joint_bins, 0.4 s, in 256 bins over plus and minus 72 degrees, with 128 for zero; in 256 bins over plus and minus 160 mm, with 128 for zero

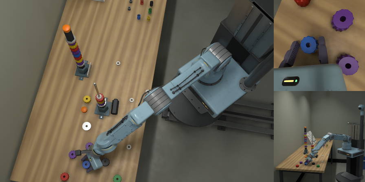R joints -5 72 -9 61 -30 2 -137, 864 -15 731, 73 -10 -68, -15 -99 -1, 52. Torso joints 444. Base. Camera 760 268 2211, -21 -27 -94, -80 60 1

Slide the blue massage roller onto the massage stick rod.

127 128 126 128 129 127 129 107 128 128 128 128
